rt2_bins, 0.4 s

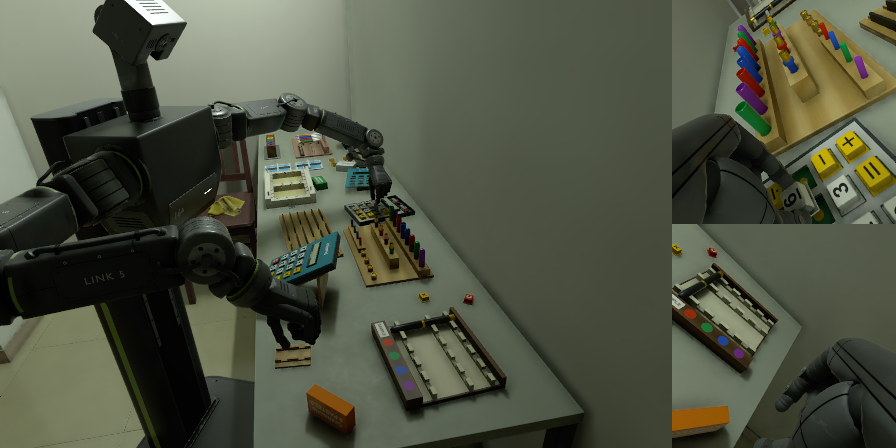R 472 -316 213, 0 0 -100, 91 42 0, 14, tips 13 21 105, 13 58 106, 6 36 62, -8 33 55, -18 33 50. L 430 534 52, -9 -7 -99, -58 82 0, 8, tips 13 -25 104, 13 -53 105, 5 -37 55, -8 -34 50, -18 -34 45. Base. Camera 674 -757 640, -26 85 -45, 96 25 -7

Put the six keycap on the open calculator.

0 128 128 128 128 128 128 213 128 128 128 128 128 128 128 128 128 128 128 128 128 128 128 128 128 128 128 128 128 255 128 128 128 128 128 128 128 128 128 128 127 127 128 128 128 128 128 128
